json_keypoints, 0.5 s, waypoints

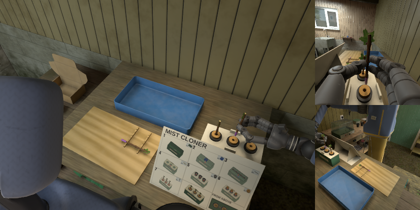R 629 -467 267, 37 92 -12, 93 -37 2, 3, tips 0 -13 176, 15 13 178, -15 12 179. Base. Camera -39 -230 1068, 67 13 -74, 18 -98 -1
{"arm": {"points": [583.7, -577.5, 281.8, 617.8, -462.8, 267.2, 639.3, -471.4, 267.7], "thumb": [0.0, -13.2, 176.0], "index": [15.2, 12.7, 177.8], "middle": [-15.2, 12.1, 178.6]}, "base": [0.0, 0.0, 0.000]}

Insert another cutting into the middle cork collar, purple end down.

{"arm": {"points": [584.4, -576.9, 269.7, 619.7, -462.6, 255.8, 638.3, -470.1, 256.1], "thumb": [0.0, -3.1, 171.9], "index": [15.2, 3.9, 174.9], "middle": [-15.2, 4.7, 176.0]}}
